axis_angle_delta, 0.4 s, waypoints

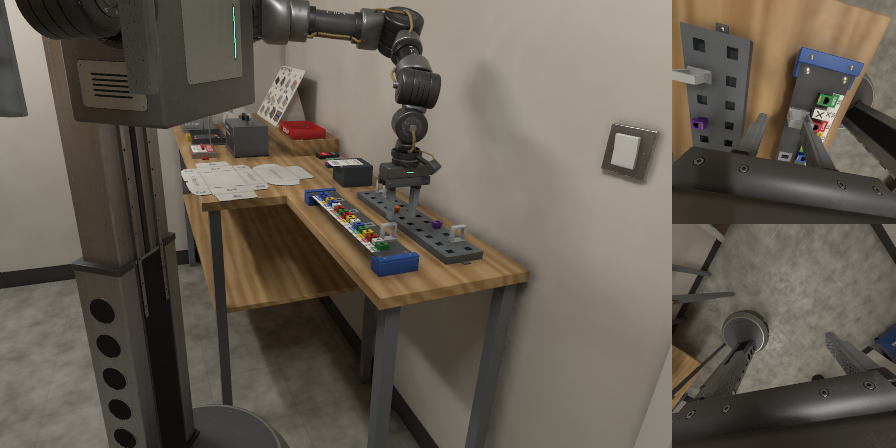R 328 -561 447, 0 0 -100, 0 -100 0, 110. L 476 212 102, 0 0 -100, -82 -58 0, 47. Base. Camera 558 -823 479, -21 91 -37, 97 24 3

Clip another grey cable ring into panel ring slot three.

right position: 0.1 0.0 0.0
left position: 13.8 6.9 -1.7
base: 0.0 0.0 0.0
